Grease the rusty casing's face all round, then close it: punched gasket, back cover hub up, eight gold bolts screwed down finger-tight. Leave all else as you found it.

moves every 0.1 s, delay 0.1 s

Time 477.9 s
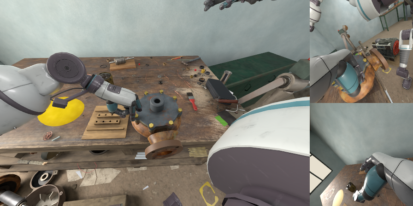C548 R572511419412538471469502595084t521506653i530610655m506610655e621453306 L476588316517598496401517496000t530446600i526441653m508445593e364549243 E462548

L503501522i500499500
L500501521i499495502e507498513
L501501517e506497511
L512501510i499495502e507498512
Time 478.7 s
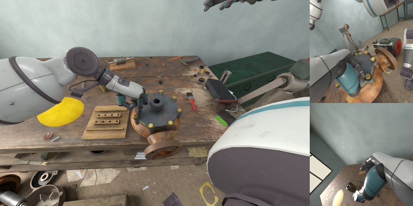C548 R572512419412538471469502595084t521506653i530610655m506610655e621453306 L481589322516599495401516496000t530445600i526440654m508445593e367548250 E462548

L498500478i500502499
L501500478i501506498
L500500482
L489499490i502509497
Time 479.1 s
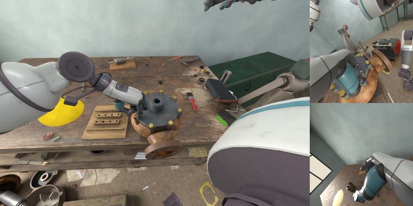C548 R572511419412538471469502595084t521506653i530610655m506610655e621453306 L481588315516599496401516496000t530445600i526440653m508445593e365549245 E462548

L479500497i500503499e492501484
L484501505i500501500e497499494
L496501512e503498506
L504501518
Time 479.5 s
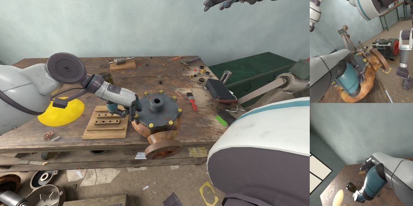C548 R572511419412538471469502595084t521506653i530610655m506610655e621453306 L476589316517598496401517496000t530446600i526441653m508445593e364549243 E462548

L503499522i500499500
L500499521i499495502
L501500517i499494502
L512501510i499495502
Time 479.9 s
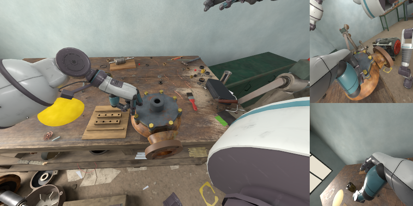C548 R572512419412538471469502595084t521506653i530610655m506610655e621453306 L476589323517598495401517496000t530446600i526441653m508445593e366550248 E462548

L521500503i500499500e508497514
L516500494e503496506
L503500488e496497494
L496500483i500501500
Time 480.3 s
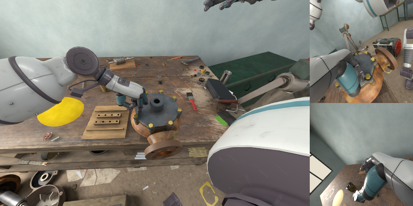C548 R572512419412538471469502595084t521506653i530610655m506610655e621453306 L481589322516599495401516496000t530445600i526440654m508445593e367548250 E462548

L498499479i499497501
L501500478i500501500
L500500482i501506498
L489500490i501507498
